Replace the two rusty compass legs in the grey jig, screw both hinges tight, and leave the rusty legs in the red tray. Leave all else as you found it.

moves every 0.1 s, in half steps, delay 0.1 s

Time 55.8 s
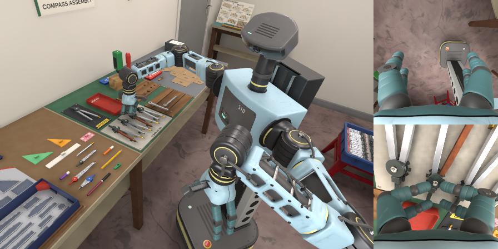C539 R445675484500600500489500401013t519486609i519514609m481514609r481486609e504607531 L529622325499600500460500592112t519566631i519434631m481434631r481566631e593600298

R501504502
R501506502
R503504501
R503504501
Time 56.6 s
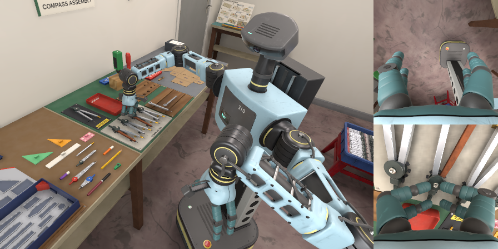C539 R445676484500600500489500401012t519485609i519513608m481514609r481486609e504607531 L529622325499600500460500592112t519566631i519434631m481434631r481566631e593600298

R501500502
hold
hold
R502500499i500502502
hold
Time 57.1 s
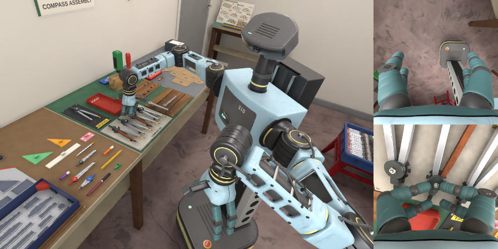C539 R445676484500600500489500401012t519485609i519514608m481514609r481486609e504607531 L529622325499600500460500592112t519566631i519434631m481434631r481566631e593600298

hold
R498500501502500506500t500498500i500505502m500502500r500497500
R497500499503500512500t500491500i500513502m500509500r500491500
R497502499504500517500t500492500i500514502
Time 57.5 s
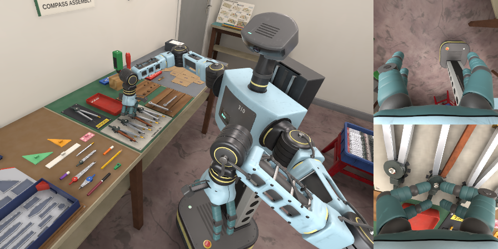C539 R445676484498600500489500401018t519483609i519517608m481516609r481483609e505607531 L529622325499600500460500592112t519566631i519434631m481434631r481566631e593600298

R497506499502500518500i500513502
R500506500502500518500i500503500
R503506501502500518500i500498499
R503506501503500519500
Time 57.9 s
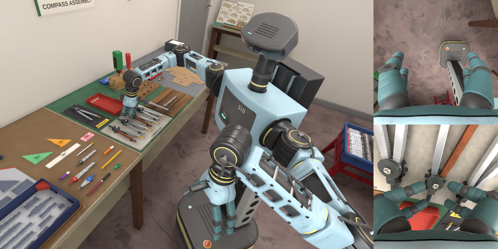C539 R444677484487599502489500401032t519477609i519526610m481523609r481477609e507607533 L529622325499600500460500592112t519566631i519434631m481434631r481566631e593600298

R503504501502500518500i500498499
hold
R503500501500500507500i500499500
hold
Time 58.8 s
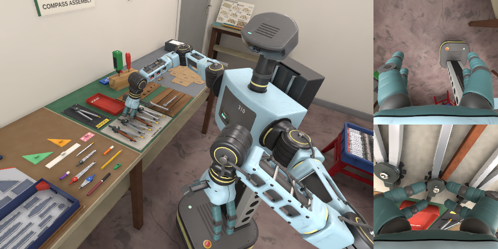C539 R444678484479598503489500401026t519479609i519522609m481521609r481479609e509607534 L529622325499600500460500592112t519566631i519434631m481434631r481566631e593600298

Rt500501500i500499500m500499500r500501500
Rt500502498i500497498m500498498r500502498
Rt500503497i500494496m500496497r500504497
Rt500504497i500493496m500495497r500505497
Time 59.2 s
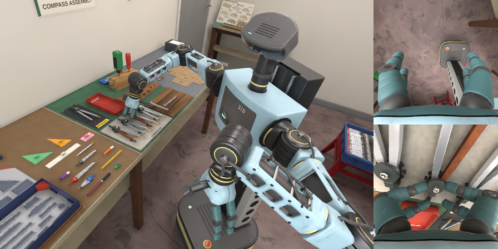C539 R444678484479598503489500401021t519482609i519519609m481517608r481483608e509607534 L529622325499600500460500592112t519566631i519434631m481434631r481566631e593600298

R502498499
R502496499t500504499i500493497m500497499r500504499
R502492499t500505498m500498499
R503488501
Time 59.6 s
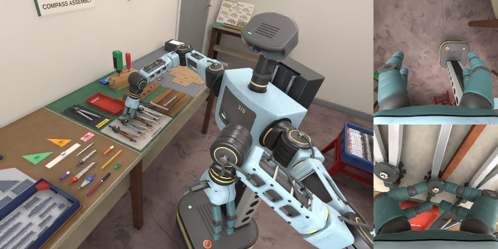C539 R444677484479598503489500401020t519482609i519518609m481513606r481488606e509606534 L529622325499600500460500592112t519566631i519434631m481434631r481566631e593600298

R503482501
R503478501
R498476501
R495476503
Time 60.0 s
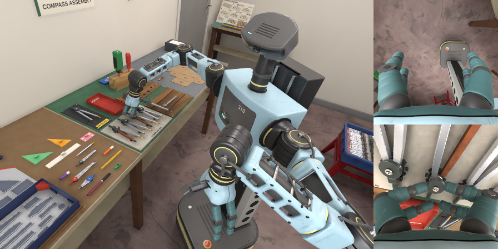C539 R444674484479598502489500401020t519483609i519519609m481513605r481489606e510606534 L529622325499600500460500592112t519566631i519434631m481434631r481566631e593600298

R490478506
R487482509
R489488505
hold
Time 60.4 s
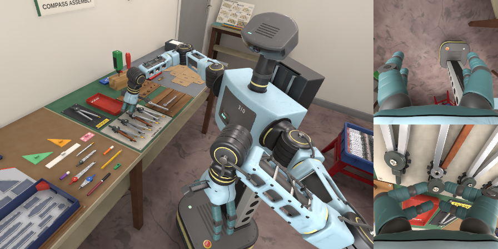C539 R442671485479598502489500401020t519483609i519519609m481513605r481489606e510606534 L529622325499600500460500592112t519566631i519434631m481434631r481566631e593600298

hold
hold
R503498512500502500500
R507496529500504500500
R511492557500508500500
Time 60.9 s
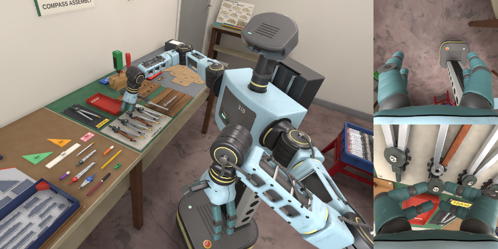C539 R442671485479598503488500401020t519483609i519519609m481513605r481489606e510606535 L529622325499600500460500592112t519566631i519434631m481434631r481566631e593600298

R515490586500510500500
R519490618500514500500
R523494642500516500500
R525496657500518500500
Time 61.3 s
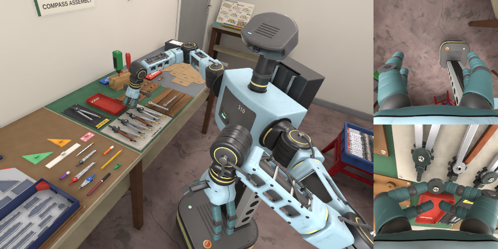C539 R444670500479598504482500402020t519483609i519519609m481513605r481489606e521603540 L529622325499600500460500592112t519566631i519434631m481434631r481566631e593600298

R527498664500520500500t500503499i500493496m500500501r500499501e576488522
R528498665502520499500e567492516
R528498665502520499500e557494511
R528498665502518499500e548496507
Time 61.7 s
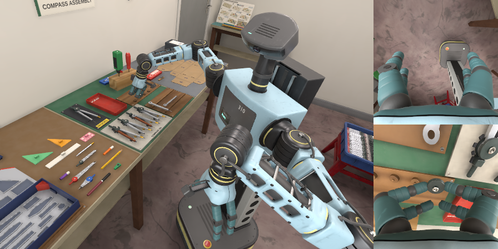C539 R448670528480598505471499404020t519482609i519519609m481513606r481488606e533601543 L529622325499600500460500592112t519566631i519434631m481434631r481566631e593601298

R527498664503518501500t500504498
R525500653503518501500i500494497
R523504640503518501500m500501500r500499500
R519512611503516501500
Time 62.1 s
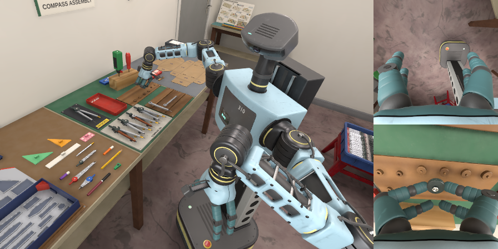C539 R452670555481598508462500408020t519482609i519518609m481513606r481488607e537601543 L529622325499600500460500592112t519566631i519434631m481434631r481566631e592601298

R513518582501512502500
R509520547
R503516524i500494496m500499499r500501499
R503510508
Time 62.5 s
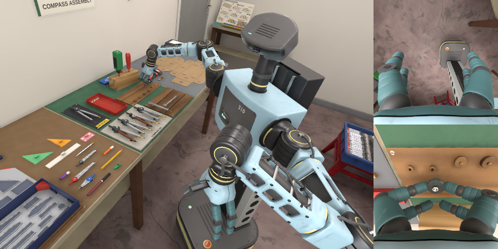C539 R454673568481598509456499410020t519482609i519518609m481514606r481487607e536601543 L529622325499600500460500592112t519566631i519434631m481434631r481566631e592601298

Rt500504497i500493496
hold
hold
hold
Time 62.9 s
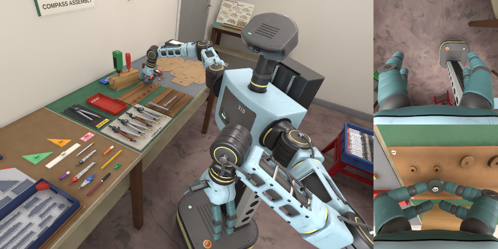C539 R454674569481598509456500410020t519482609i519518609m481513606r481488606e536601543 L529622325499600500460500592112t519566631i519434631m481434631r481566631e592601298

R506500494
R509504492
R513508491
R513512491
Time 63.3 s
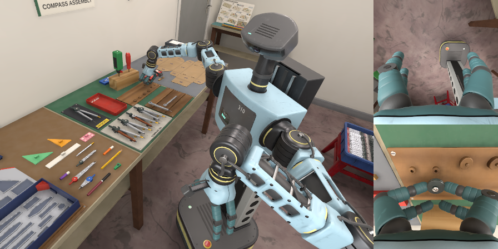C539 R454674568481598509456500410020t519482609i519518609m481513606r481488606e537601543 L529622325499600500460500592112t519566631i519434631m481434631r481566631e592601298

R513516494499500498500
R508518495
R505516497
R503514498
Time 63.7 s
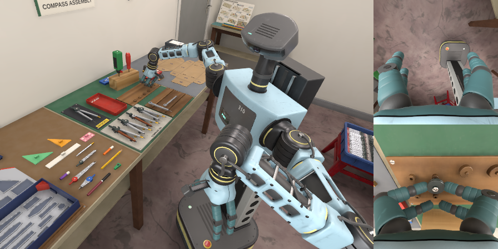C539 R456677567482598509456500410020t519482609i519518609m481513606r481488606e537601543 L529622325499600500460500592112t519566631i519434631m481434631r481566631e592601298

R504512500
R503510501
R502506499
hold
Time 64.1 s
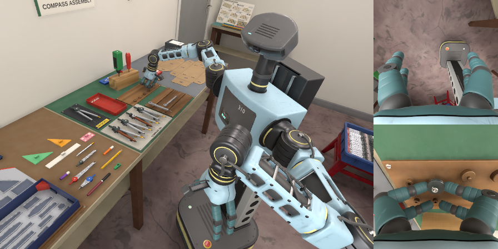C539 R456680567482598509456500410020t519482608i519518609m481513606r481488606e536601543 L529622325499600500460500592112t519566631i519434631m481434631r481566631e592601298

hold
hold
R502498499
R502494499
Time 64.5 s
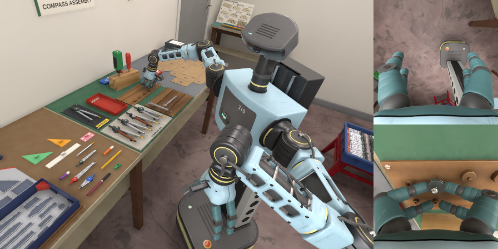C539 R456680567482598509456500410020t519482608i519518608m481513606r481488606e536601543 L529622325499600500460500592112t519566631i519434631m481434631r481566631e592601298

R503488501
R501480502
R499476503
R495474503
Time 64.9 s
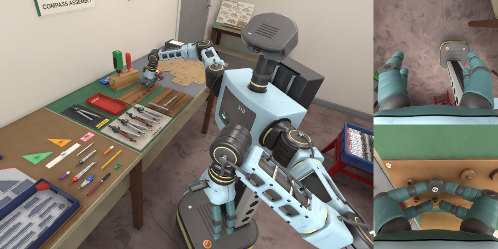C539 R456678567482598509456500410020t519482608i519518608m481513606r481488606e537601543 L529622325499600500460500592112t519566631i519434631m481434631r481566631e592601298

R489478505
R486480504
R491488504
hold
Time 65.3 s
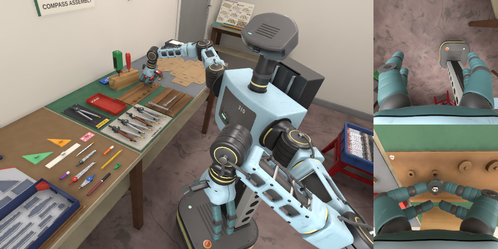C539 R454674568482598509456500410020t519482608i519518608m481513606r481488606e535601543 L529622325499600500460500592112t519566631i519434631m481434631r481566631e592601298

hold
hold
R506500498
R509504496
R514510496
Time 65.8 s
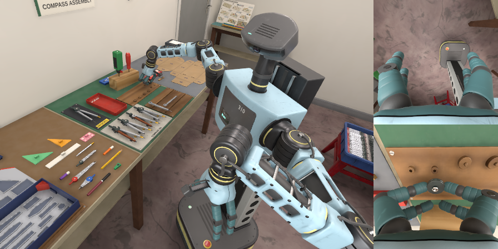C539 R454674568482598509456500410020t519482608i519518608m481513606r481488606e536601543 L529622325499600500460500592112t519566631i519434631m481434631r481566631e592601298

R513512494
R511514495
R509516496
R506516498e503508501
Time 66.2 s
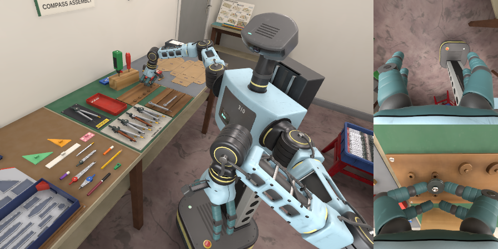C539 R456677567482598509456500410020t519482608i519518608m481513606r481488606e537601543 L529622325499600500460500592112t519566631i519434631m481434631r481566631e592601298

R504514500
R502512499
R502510499
hold
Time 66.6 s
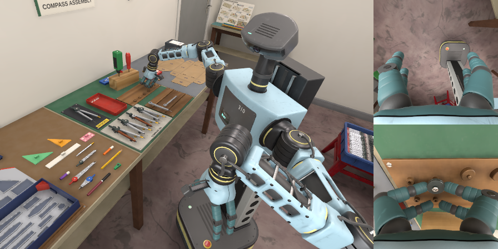C539 R456679567482598509456500410020t519482608i519518608m481513606r481488606e537602543 L529622325499600500460500592112t519566631i519434631m481434631r481566631e592601298

hold
R502502499
hold
hold
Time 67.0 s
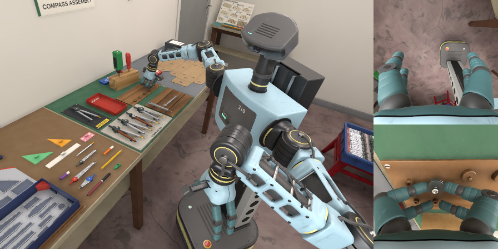C539 R456680567482598509456500410020t519482608i519518608m481513606r481488606e536602543 L529622325499600500460500592112t519566631i519434631m481434631r481566631e592601298

R503498501
R503494501
R503488501
R500480500
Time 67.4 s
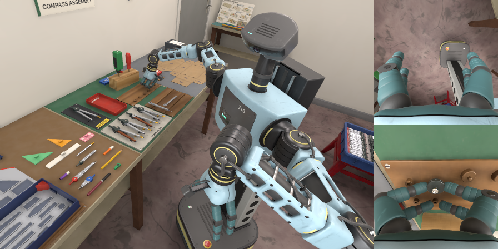C539 R456679567482598509456500410020t519482608i519518608m481513606r481488606e537602543 L529622325499600500460500592112t519566631i519434631m481434631r481566631e592601298

R498476501
R495474503
R489478505
R487482506
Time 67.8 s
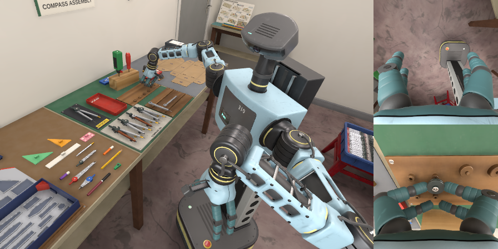C539 R455676568482598509456500410020t519482608i519518608m481513606r481488606e536602543 L529622325499600500460500592112t519566631i519434631m481434631r481566631e592601298

hold
R497492502
hold
hold
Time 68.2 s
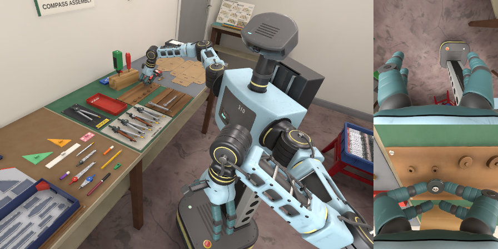C539 R454674569482598509456500410020t519482608i519518608m481513606r481488606e535602543 L529622325499600500460500592112t519566631i519434631m481434631r481566631e592601298

hold
R506502498
R509504496
R513508494
R515512493
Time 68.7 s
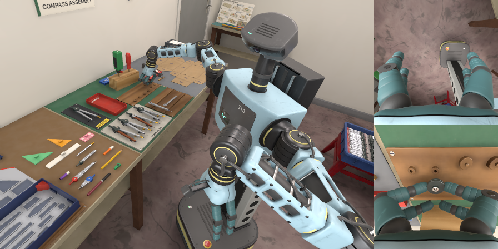C539 R454675568482598509456500410020t519482608i519518608m481513606r481488606e536602543 L529622325499600500460500592112t519566631i519434631m481434631r481566631e592601298

R513514494
R509516496
R506516498
R502516499
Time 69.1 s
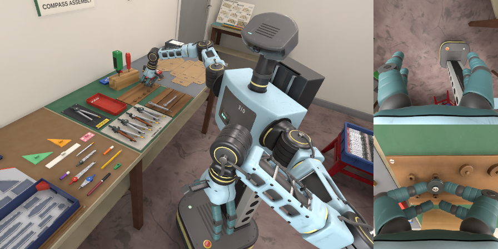C539 R456677568482598509456500410020t519482608i519518608m481513606r481488606e537602544 L529622325499600500460500592112t519566631i519434631m481434631r481566631e592601298

R502512499
R502510499
hold
hold
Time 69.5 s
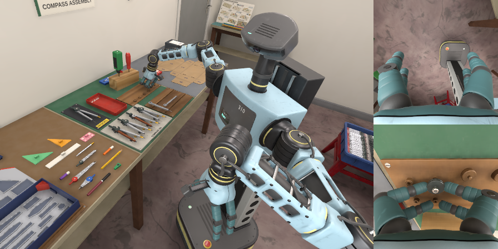C539 R456680567482598509456500410020t519482608i519518608m481513606r481488606e536602543 L529622325499600500460500592112t519566631i519434631m481434631r481566631e592601298

R503502501
hold
hold
R503498501
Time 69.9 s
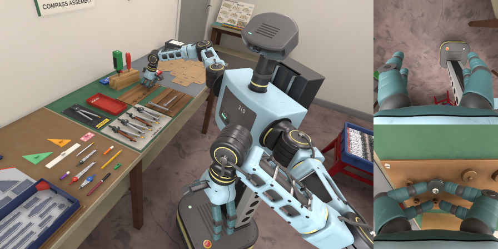C539 R456680567482598509456500410020t519482608i519518608m481513606r481488606e536602543 L529622325499600500460500592112t519566631i519434631m481434631r481566631e592601298

R503496501
R503488501
R500480500
R498474501
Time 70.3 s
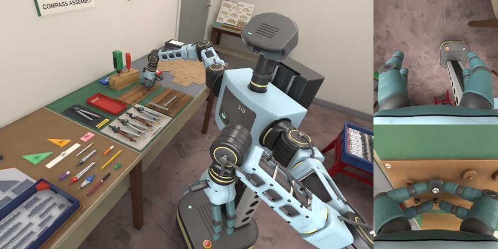C539 R456679568482598509456500410020t519482608i519518608m481513606r481488606e537602543 L529622325499600500460500592112t519566631i519434631m481434631r481566631e592601298

R494474502
R489478505
R487482506
R490488506
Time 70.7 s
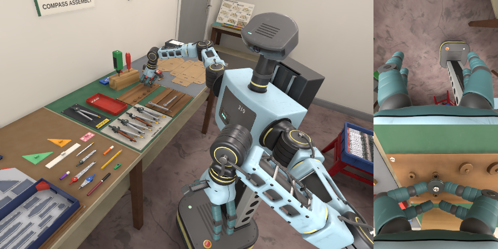C539 R455675568482598509456500410020t519482608i519518608m481513606r481488606e536601543 L529622325499600500460500592112t519566631i519434631m481434631r481566631e592601298

hold
R500496500
hold
hold
hold
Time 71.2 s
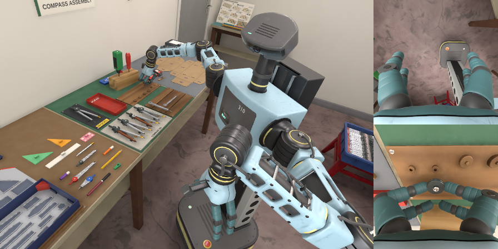C539 R453674569482598509456500410020t519482608i519518608m481513606r481488606e535602543 L529622325499600500460500592112t519566631i519434631m481434631r481566631e592601298

R508500497
R514504496
R517508494
R517510494
R514512496
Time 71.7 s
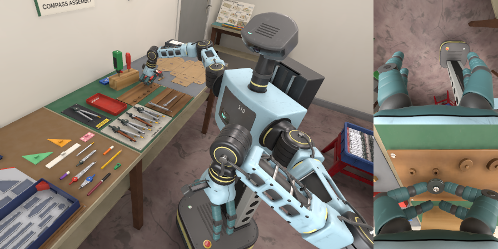C539 R455675568482598509456500410020t519482608i519518608m481513606r481488606e537601543 L529622325499600500460500592112t519566631i519434631m481434631r481566631e592601298

R509512496
R505514497
R502512499
R503512501
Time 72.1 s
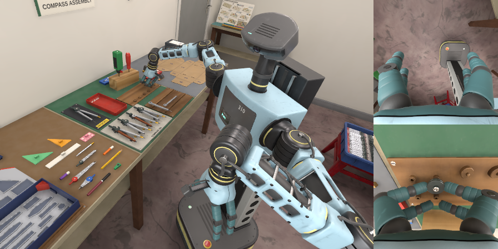C539 R456678568482598509456500410020t519482608i519518608m481513606r481488606e537601544 L529622325499600500460500592112t519566631i519434631m481434631r481566631e592601298

R503508501
R503506501
R502504499
R502504499
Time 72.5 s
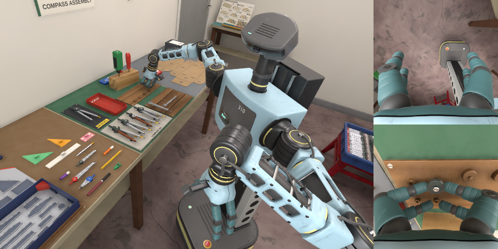C539 R456679568482598509456500410020t519482608i519518608m481513606r481488606e537601543 L529622325499600500460500592112t519566631i519434631m481434631r481566631e592601298

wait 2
Rt500503499i500495497
Rt500501500i500498499
Rt500499500i500501500m500501500r500499500
Rt500497500i500503500m500503500r500497500
R503500501t500495500i500504500m500505500r500495500
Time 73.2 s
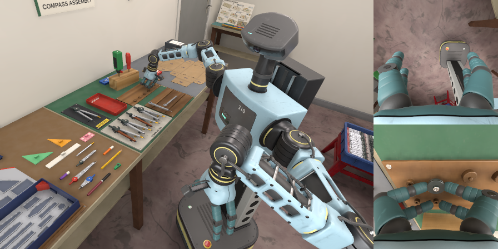C539 R456680567482598509456500410022t519481608i519519608m481513606r481488606e536601543 L529622325499600500460500592112t519566631i519434631m481434631r481566631e592601298

Ri500504500
hold
Rt500498500i500503500
hold
